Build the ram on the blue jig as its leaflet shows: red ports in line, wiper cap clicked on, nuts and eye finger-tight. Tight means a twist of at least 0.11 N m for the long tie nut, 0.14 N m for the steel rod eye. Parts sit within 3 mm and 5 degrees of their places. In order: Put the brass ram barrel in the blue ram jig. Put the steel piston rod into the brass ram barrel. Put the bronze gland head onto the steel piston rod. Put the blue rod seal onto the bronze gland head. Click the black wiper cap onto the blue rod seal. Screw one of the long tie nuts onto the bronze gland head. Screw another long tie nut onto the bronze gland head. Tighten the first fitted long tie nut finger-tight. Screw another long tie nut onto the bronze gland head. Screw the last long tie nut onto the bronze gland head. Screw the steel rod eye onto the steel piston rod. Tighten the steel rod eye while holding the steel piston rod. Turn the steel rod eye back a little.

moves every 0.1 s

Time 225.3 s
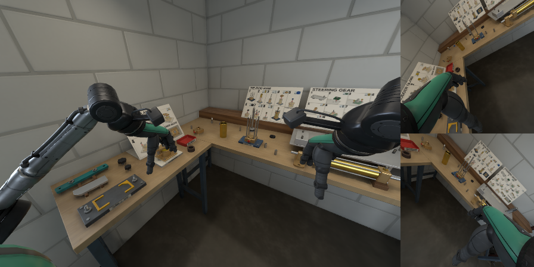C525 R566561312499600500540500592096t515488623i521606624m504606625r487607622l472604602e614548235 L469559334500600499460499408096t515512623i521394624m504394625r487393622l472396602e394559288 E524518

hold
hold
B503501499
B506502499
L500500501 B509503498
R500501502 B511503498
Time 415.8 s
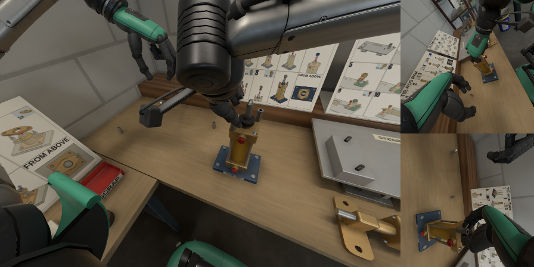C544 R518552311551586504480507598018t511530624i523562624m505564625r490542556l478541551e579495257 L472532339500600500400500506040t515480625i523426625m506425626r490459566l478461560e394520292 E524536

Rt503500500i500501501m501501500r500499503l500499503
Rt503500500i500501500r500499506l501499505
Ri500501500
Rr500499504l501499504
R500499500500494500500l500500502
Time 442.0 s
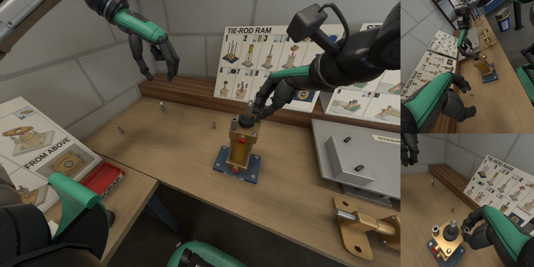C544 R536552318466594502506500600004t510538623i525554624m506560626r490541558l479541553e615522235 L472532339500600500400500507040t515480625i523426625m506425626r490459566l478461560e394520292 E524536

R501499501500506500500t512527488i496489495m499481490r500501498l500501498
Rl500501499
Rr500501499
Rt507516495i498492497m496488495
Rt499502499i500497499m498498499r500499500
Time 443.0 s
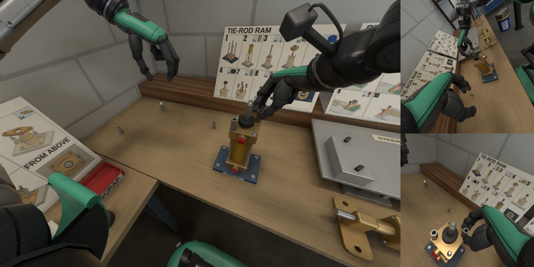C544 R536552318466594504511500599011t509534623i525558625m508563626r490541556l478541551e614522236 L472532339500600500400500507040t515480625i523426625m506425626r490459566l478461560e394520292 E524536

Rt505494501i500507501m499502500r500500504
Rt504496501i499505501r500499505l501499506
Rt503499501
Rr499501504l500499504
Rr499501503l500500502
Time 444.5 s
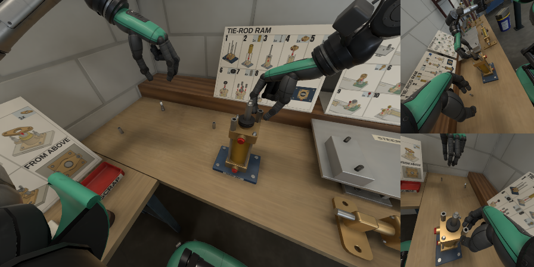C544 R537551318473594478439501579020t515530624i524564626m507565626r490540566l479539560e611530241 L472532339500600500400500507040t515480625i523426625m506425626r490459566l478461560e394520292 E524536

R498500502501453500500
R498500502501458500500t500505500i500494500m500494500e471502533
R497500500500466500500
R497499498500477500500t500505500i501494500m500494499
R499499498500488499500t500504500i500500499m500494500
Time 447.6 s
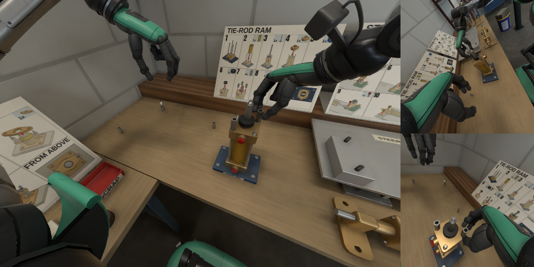C544 R536551318467594494481500598018t511531623i525563625m506565626r490541559l478541553e614524235 L472532339500600500400500507040t515480625i523426625m506425626r490459566l478461560e394520292 E524536

Rr500499506l501499505
Rt502499500l500500503
Rr500500504l500500503
hold
hold
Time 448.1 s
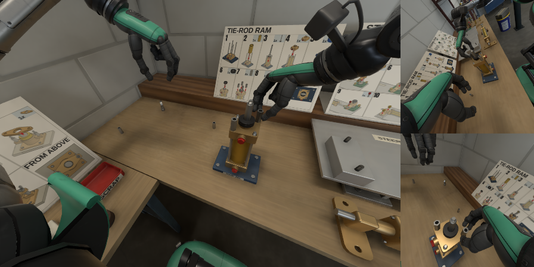C544 R536551318467594494481500598020t514529624i524565625m506564625r490540566l478539559e614524235 L472532339500600500400500507040t515480625i523426625m506425626r490459566l478461560e394520292 E524536

R500500500500494500500
R500500501500488500500t501501500i500498500m500498500
R500500501500486500500t501504500i500496500m500496500
R500499501500488500500i500496500m500496500
R500499500500492500500i500496500m500496500
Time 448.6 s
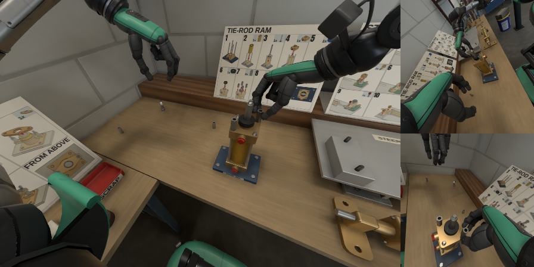C544 R536551318468594488463500593013t515533624i524561625m506560625r490540566l478539559e614527237 L472532339500600500400500507040t515480625i523426625m506425626r490459566l478461560e394520292 E524536

Rt500503500i500496500m500496500
Ri500495500m500495500
Rt500503501i499500500m500501500
Rt500499500i499499499m500499499
R500500499500502500500t500508497i499495498m500494497r500500499
R500500499500513500500t501515494i499491497m500490496r500500497l501500497
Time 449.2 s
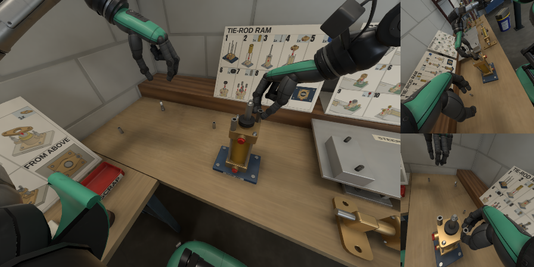C544 R536551318469594487463500593009t515535624i524559625m506559625r490540566l478539559e614527238 L472532339500600500400500507040t515480625i523426625m506425626r490459566l478461560e394520292 E524536

R500500498500526500500t501512496m500492497
R500500497500537500500t502514495m500492497r500500497e502481492
R500500496500543500500t503515495i498492498m499491496r500500497l500500498
R499500497500546500500t505517494i498491497m499489495l500500498
R498500497500546501500t506518493i497489496m499486493r500500497l500501498
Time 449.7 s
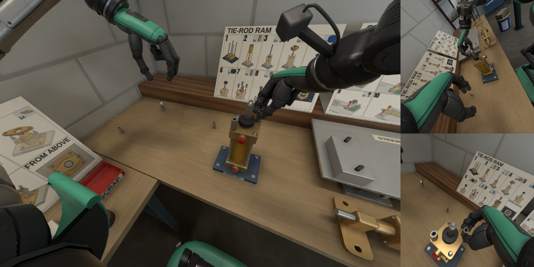C544 R537552318468594508524500597005t512537623i524557625m506558626r490540561l479539555e613519236 L472532339500600500400500507040t515480625i523426625m506425626r490459566l478461560e394520292 E524536

R498500498500545501500t508519492i497488495l501501498e478478525
R497499498500541500500r500501497l500501498
R497499499500526500500t511518493l500501498
R498499500499511500500
Rt514517494m498486493r499501499l500501499
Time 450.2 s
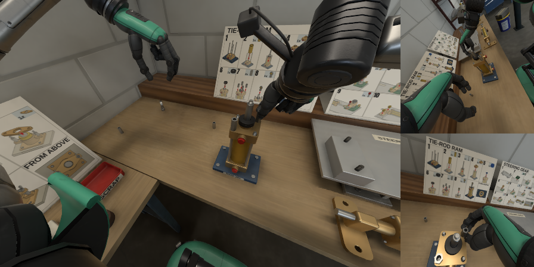C544 R536552317476594525571499570003t508539622i525556625m507558626r490541557l479541552e605512246 L472532339500600500400500507040t515480625i523426625m506425626r490459566l478461560e394520292 E524536

hold
Rt516517494
Rt517517493i496489495r500501499
Rt509509498i498494498m500493497
Rt499501500i501500500m501500500r500499500
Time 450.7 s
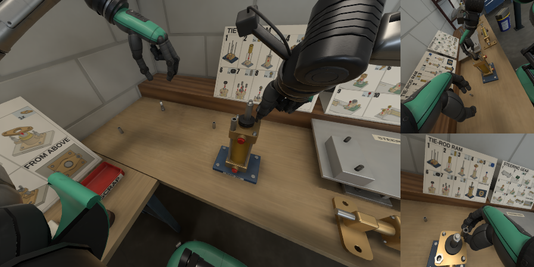C544 R536552318476594524571500570004t509538622i524557625m505558626r490542556l478542551e604512246 L472532339500600500400500507040t515480625i523426625m506425626r490459566l478461560e394520292 E524536

Rt499500500i501500500m500501500r500499501
Rt500499500i500501500m500502500
Rt501498500i499502500m500502500
Rt501497500i500503500m500503500
Rt504494501i500506500m500505500r500500502l501498502
Rt506493501i499506499r500498503l501498503
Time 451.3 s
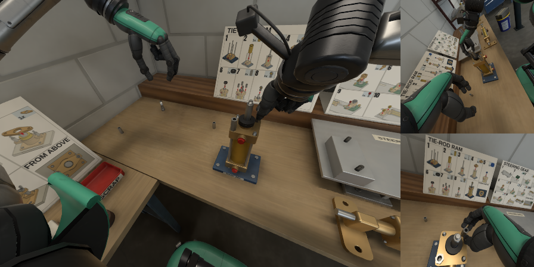C544 R536552318476594524571500570013t509534623i525561626m505563626r490541558l479541552e604512246 L472532339500600500400500507040t515480625i523426625m506425626r490459566l478461560e394520292 E524536

Rt505496502i499503500m501502500r500499506l500498506
Rt505497501r500499504
Rt506497502m501499500
R499500500t507496502r500500502l500500502
Rr500500502
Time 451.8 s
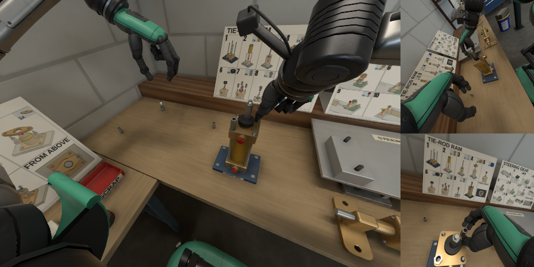C544 R537552318476594524571500570018t512532624i524564626m507565626r490540563l478539558e604512246 L472532339500600500400500507040t515480625i523426625m506425626r490459566l478461560e394520292 E524536

Rt507495501r500500502l501500502
Rt508495501r500500502
R497500501500494500500
R497500501500484500500t508495501
R497500502500473500500t509495501
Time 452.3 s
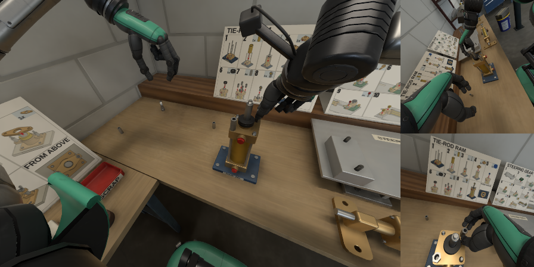C544 R537552318474594521564500577018t513531624i524564626m507564626r490540566l479539560e606513244 L472532339500600500400500507040t515480625i523426625m506425626r490459566l478461560e394520292 E524536

R498500502500465500500t509494501e520514478
R499500501501461500500
R499499501501459501500t506493501
R499499501500459501500t503494501
R500499502500460501500
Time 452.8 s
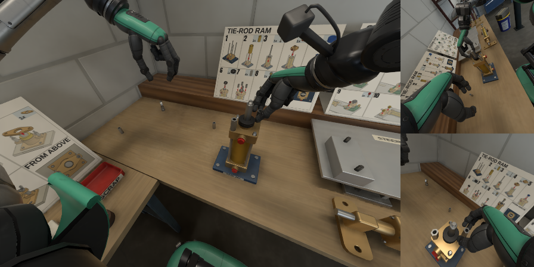C544 R536552318467594500503501600024t521525625i524564626m507564626r490540566l479539560e614522236 L472532339500600500400500507040t515480625i523426625m506425626r490459566l478461560e394520292 E524536

R501499503501465500500t495506500i500495500m500494500
R501500503501472501500t494507500
R501500501500481500500t495507499i500494499m500494499
R500500500500490500500t498507499i500494499m500494499
Ri500495500m499499499
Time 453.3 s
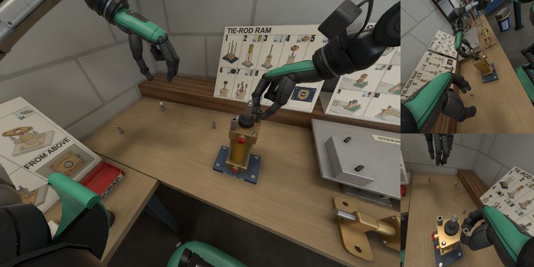C544 R536552318469594487461500592010t515533625i524557625m507559626r490540566l479539560e613527238 L472532339500600500400500506040t515480625i523426625m506425626r490459566l478461560e394520292 E524536

Rt500499500
R500500499500500500500i500495500
Rt501508498i499497499m500495499l500500499
R500500499500506500500t502522493i497492496m500489496r500500498l500500498e502494496
R501499498500518500500t503526490i497490495m499487494r500500497l500500497
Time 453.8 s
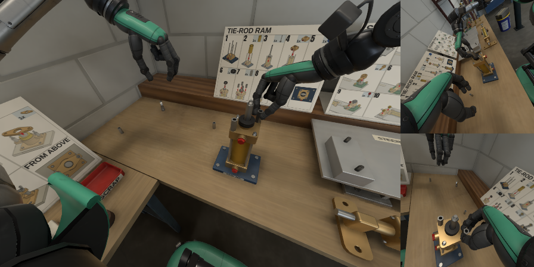C544 R536552318469594487463500593006t515535624i524553625m506558626r490540566l479539559e613526238 L472532339500600500400500507040t515480625i523426625m506425626r490459566l478461560e394520292 E524536

R501499497500530500500r500500497l501500497
R501499497500537500500t503524490i497489495m499486493r500500497
R500499498500541501500m500485492r500500497l501501498
R499499498500542501500t506526489i497487494m500483491r500500497l500500498e492481508
R500499498500542501500t509529487i497486494m500480490r500500497l500500498
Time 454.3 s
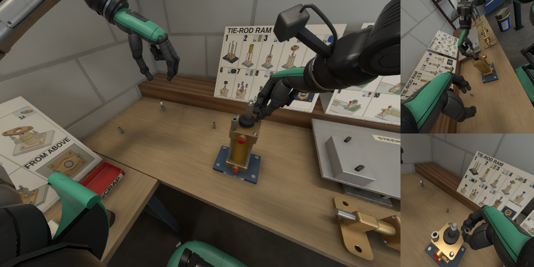C544 R536552318467594508524500597003t509538623i524552624m505560626r490540561l479540555e613518236 L472532339500600500400500507040t515480625i523426625m506425626r490459566l478461560e394520292 E524536

R500499498500540501500t511530485i496486493m500478488r500501497l500500498
R501499499500532500500t513530486i496488494l500501498e483484519
R502500499500517500500t514529486r500501498l500501498
Ri498486493
hold
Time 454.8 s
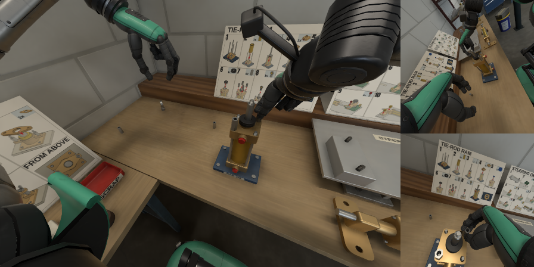C544 R536551318474594522562499579001t507539622i524551624m503560626r490541557l479540552e607512243 L472532339500600500400500506040t515480625i523426625m506425626r490459566l478461560e394520292 E524536

Rt516529486r499501499l500501499
Rt508515495i497494498m501488495r500501500
Rt499500500i499501500m499500500r500500501l500500501
Rt499499500i500501500m500501500r500499501l500499501
R502500500t500499500i500502500m500501500
Rt501499500i500502500m500502500
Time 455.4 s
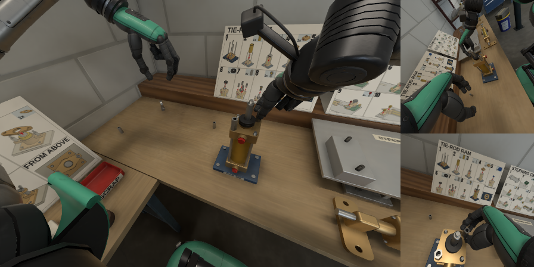C544 R536551318474594522562499578006t507537623i526554625m503561626r490540558l478540552e607512243 L472532339500600500400500507040t515480625i523426625m506425626r490459566l478461560e394520292 E524536

Rt501498500i499502500m500503500
Rt504494500i499508499m501505499r500500502l501500502
Rt507493501i499510500m502502499r500500504l500500502
Rt506495501i498509500m502500499r500499504l501499505
Ri499503501m502499500r500500502l500500503
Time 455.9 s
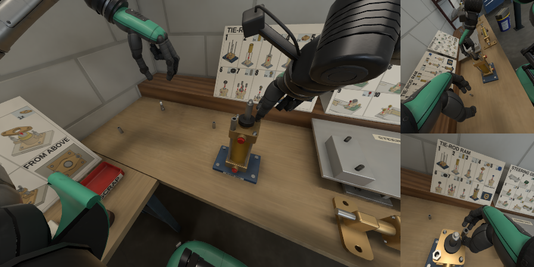C544 R536551318474594522562499578019t511531623i524565625m505565625r490540561l478540555e607512243 L472532339500600500400500506040t515480625i523426625m506425626r490459566l478461560e394520292 E524536

Rt504498501r500500502l500500503
Rt505498502r500500502l500500502
Rt505497501i500499500r500500502
Rt506497501r500500502
Rt506496501r500500502l500500501
R498500500499493500500t507496501
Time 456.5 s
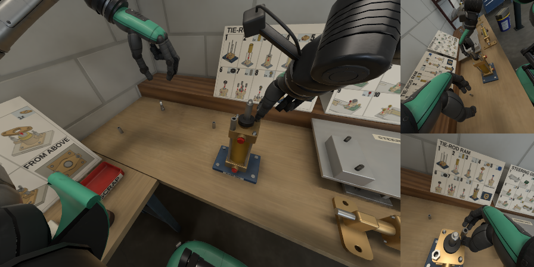C544 R536551318474594521562500579018t513531624i524564625m506564626r490540565l478540559e607512243 L472532339500600500400500507040t515480625i523426625m506425626r490459566l478461560e394520292 E524536

R498500501499481500500t507496501
R499500502500467500500t507496501
R500499502500455500500t506495501l501499500e519519478
R500499502500450500500t505495501
R500499502500449501500
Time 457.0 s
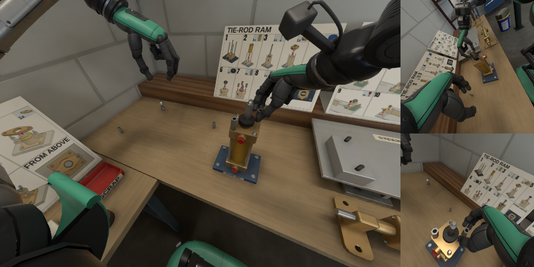C544 R536551318467594499499501600022t520527625i524564625m506564626r490540566l479539559e613519236 L472532339500600500400500507040t515480625i523426625m506425626r490459566l478461560e394520292 E524536

R500500503500449501500t497501500
R501500504500449501500t495502499
R500499504500448501500t496503499
R498499503500447500500e473512537
R497500502500450500500t499503500i500497500m500495499
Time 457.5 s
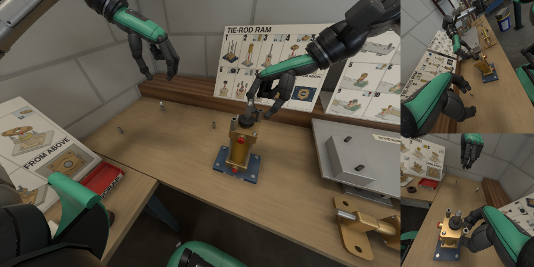C544 R536551318480594472420501560020t516529624i524564625m506564626r490540566l479539559e607529247 L472532339500600500400500507040t515480625i523426625m506425626r490459566l478461560e394520292 E524536

R497500501500460500500t499504500i500496500
R498500501500472501500i500496500m500495500
R500501500500485500500t500504500i500496500m500496500
R501500499500494499500t500499500i500496500m500496500
R500500499i500496500m500498500
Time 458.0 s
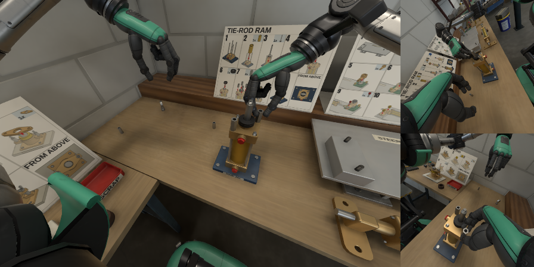C544 R536551318490594467404500529011t515532624i524558625m506558626r490540566l479539559e597530257 L472532339500600500400500507040t515480625i523426625m506425626r490459566l478461560e394520292 E524536

Ri500495500m500500499
Ri500495500
R501500499500504500500t500503499i500499499m500498499
R502500499501514500500t501514496i498495497m500493498r500501498l500501499e515499487
R502500499501526500500t502519494i498493496m500491496r500500497l500500497
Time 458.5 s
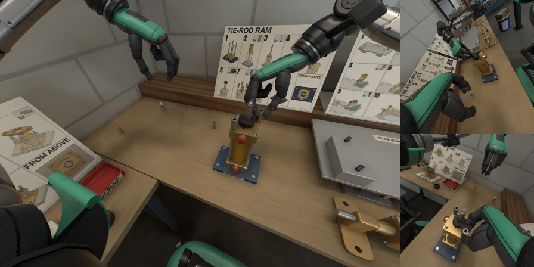C544 R536551318487594469409501541007t515534624i524555625m506557625r490540565l479539559e599530255 L472532339500600500400500507040t515480625i523426625m506425626r490459566l478461560e394520292 E524536

R503499498500536500500t502520493i498491496m499490495r500500497l501500497
R503499498500540501500t503521492i498490496m499488494r500500497l501500497e529493466
R502499498501542501500t504519493i498491496r500500497
R501499498501542501500t507521492i497490496m499485493r500500497l500500498
R501499498500541501500t509523490i497490495m498483491r500500497l500500498
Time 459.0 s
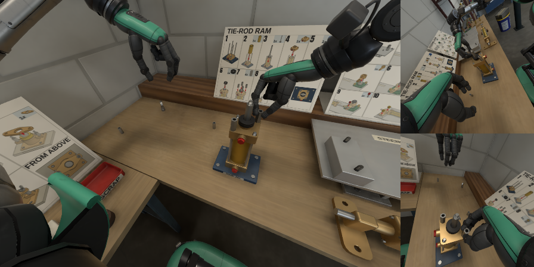C544 R536552318469594485457500590004t508537622i524553624m506559626r491540560l479539554e612527240 L472532339500600500400500507040t515480625i523426625m506425626r490459566l478461560e394520292 E524536

R501499499500535501500t511525489i496489495m498482490l500500498
R501499500500521500500t514524490m500481490r500501498l500501498
R501499501500508500500i497488495m503483491
Rt515520492m505490495r499501499l500501499
Rt513523490i496483492r499501499l500501499
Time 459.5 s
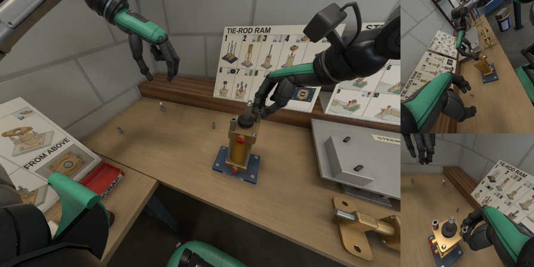C544 R537552318467594494481500598001t513538622i526556626m506552623r490541557l479541552e614523235 L472532339500600500400500507040t515480625i523426625m506425626r490459566l478461560e393520292 E524536

Rt507516494i496488494m500495497r500501499
Rt500504499i498496499m499498500r501500500l500499500
Rt498500500i500499500m498501501l500499501
Rt499499499i499500499m499502500r500499501
Rt500499499i499501499m499503500
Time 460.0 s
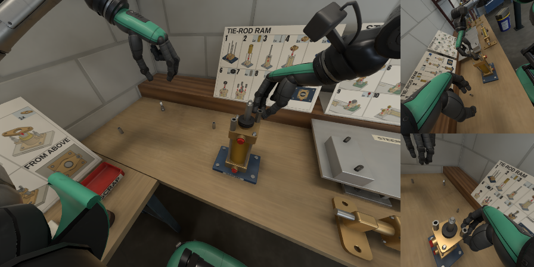C544 R537552318467594494482500598005t510535622i525558626m504552622r491540558l478540552e614523235 L472532339500600500400500507040t515480625i523426625m506425626r490459566l478461560e394520292 E524536

Rt500498499i500502499m499504500
Rt502495501i500507500m499509502r500500502l501500502
Rt504494502i499506500m501511502r500500504l500500502
Rt505493502m502510502r500499504l500499505
Rt503498501i499500500m502504501
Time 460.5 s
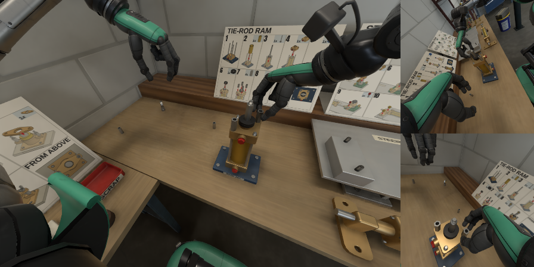C544 R536552318467594494481500598022t514528624i524565625m505565625r491540562l478539556e614523235 L472532339500600500400500507040t515480625i523426625m506425626r490459566l478461560e394520292 E524536

Rr500500502l501499504
Rt500502500m501499500r500500502
hold
Rr499500502
hold
R500497499 L498501501t500495500i500504500m500505500
R500490499r500501501e499493500 L491506503t500494500i500505500m500506500
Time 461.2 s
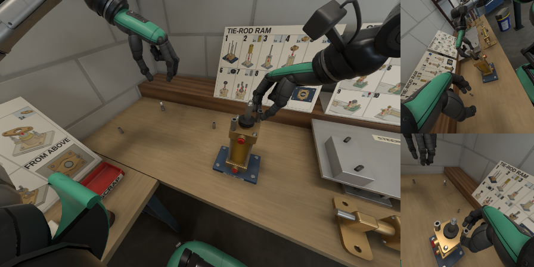C544 R536551318467594494481500598020t515529624i524564625m506564625r490539565l479539559e614523235 L472533339500600500400500507035t515478625i523429625m506428626r490459566l478461560e394520292 E524536

R502482499500499499500t500497500i500503500m500503500e499489499 L482511506500498500500i500505500m500505500
R506475496501496498500 L474517509500492500500t500495499m500503499r500500499
R513472491502492496500 L468521511500485500500t500500499i500501500r500501500
R526474483504486493500 L465524511500476500500t500501500
R537478477505482490500 L462525512500469500500t500501500
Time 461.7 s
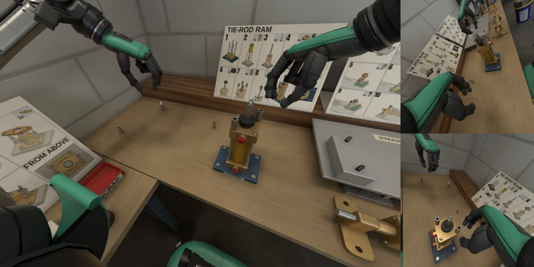C544 R544538313475597493467498594026t514527624i524567625m506567625r490540566l479539559e616519232 L457543344500600499402500481028t515475624i523432625m506432625r490460566l478461560e387527284 E524536

R545484472505480490500 L458528514500466500500
R548488470505480490500 L454531516500466500500
R550491469505480490500e512506465 L450534517500466501500
R549492469505480489500e509503467 L448535518501466501500e491519469
R546494471504481490500e507504470 L447536519501466500500
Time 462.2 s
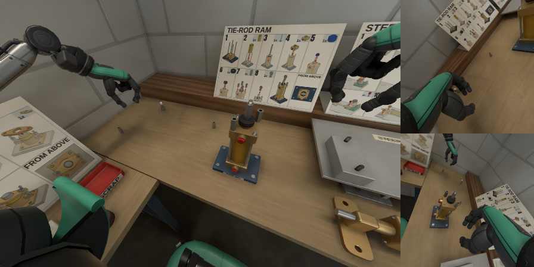C544 R568533298494600498436498577026t514526624i524567625m506567625r490540566l479539559e621522215 L432560353500600499430500428027t515474624i523432625m506432625r490460566l478461560e380537268 E524536

R540495475503484491500e505504475 L448536518501466500500
R530497482502490495500 L451536517500466501500
R519498489 L455534516500466501500
R509499495 L460531515500466500500
R503500498 L464530513500468500500
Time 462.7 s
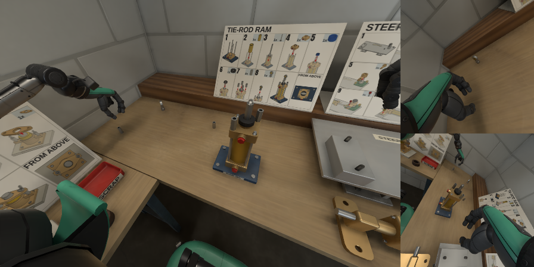C544 R580532291500600501427499569026t514526624i524567625m506567625r490540566l479539559e623523207 L409577361501600499483499401027t515474624i523432625m506432625r490460566l478461560e378541258 E524536

L467533512500475501500
L470535511501481501500e501501501
L479532508501486501500e501502503
L488524505501490500500e501502503
L496513502500495500500
